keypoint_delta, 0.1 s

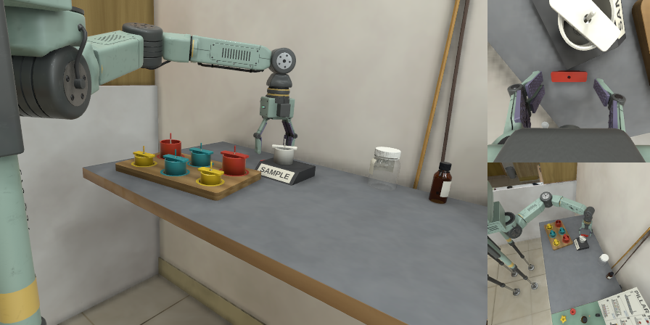R 100 226 962, 0 100 0, -91 0 -41, 88. Base. Camera 273, 2 27 96, 100 -6 0

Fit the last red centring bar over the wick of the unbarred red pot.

R499501500500500500500501500 B500500500
